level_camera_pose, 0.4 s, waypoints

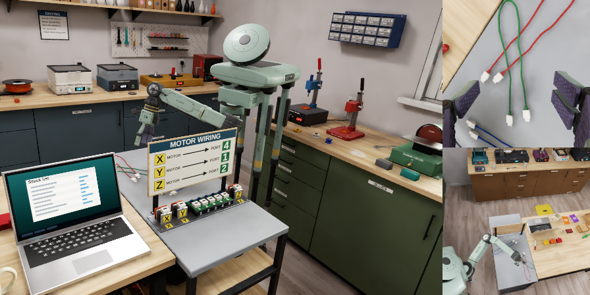R -311 573 1380, -21 94 -25, 18 29 94, 95. Base. Camera 704, 3 38 92, 100 -9 0
R422643595479594475518529594095 B500500500

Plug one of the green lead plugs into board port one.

R434656591503599488512511599038
